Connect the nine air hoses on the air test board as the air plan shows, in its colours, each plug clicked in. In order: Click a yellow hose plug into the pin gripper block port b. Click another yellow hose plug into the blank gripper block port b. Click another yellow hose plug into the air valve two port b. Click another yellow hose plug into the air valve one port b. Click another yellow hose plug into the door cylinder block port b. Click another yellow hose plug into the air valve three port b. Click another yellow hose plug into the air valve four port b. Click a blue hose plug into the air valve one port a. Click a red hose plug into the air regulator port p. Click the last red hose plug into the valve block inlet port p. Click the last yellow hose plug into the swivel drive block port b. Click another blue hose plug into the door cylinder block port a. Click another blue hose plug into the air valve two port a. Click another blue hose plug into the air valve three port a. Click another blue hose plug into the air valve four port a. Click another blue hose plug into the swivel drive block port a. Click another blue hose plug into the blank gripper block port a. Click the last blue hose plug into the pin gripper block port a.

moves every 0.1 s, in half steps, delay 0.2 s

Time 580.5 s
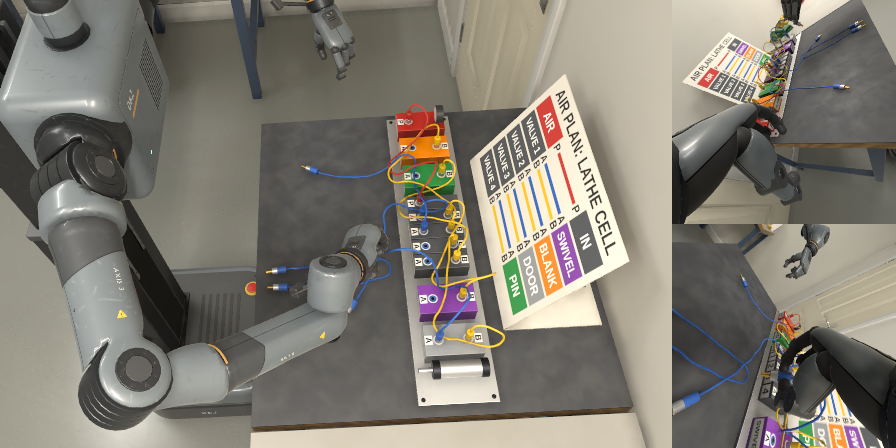C558 R511753392549586514506480598002t516531608i525554610m506545563r486543556e430682307 L489755521500600501440500580039t517492616i527415617m506456575r487460566e411651555

R529490535509506464500t505523487i498479482
R531492535509506464500
R533494533511506464500
R537496527509504464500
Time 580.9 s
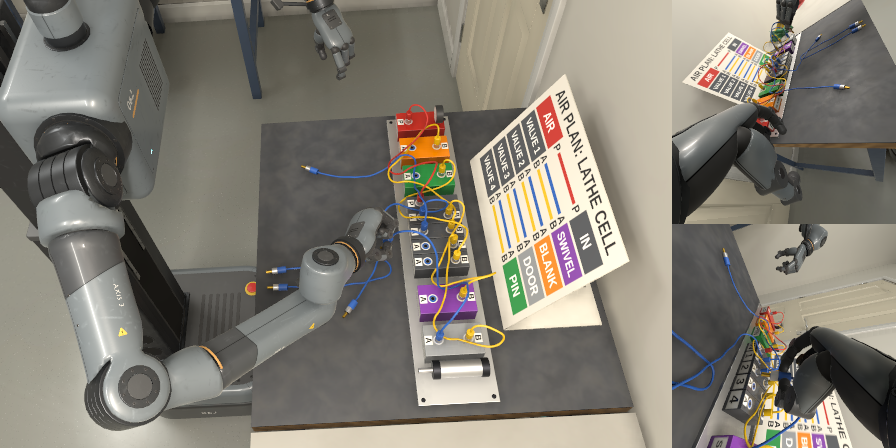C558 R518751400570569518504471596002t516532608i525554610m506545563r486543556e423701311 L489755521500600501440500580039t517492616i527415617m506456575r487460566e411651555

R541502521509506464500
R549508516507506470500
R553516514505504478500
R546528512t504519490i498482486
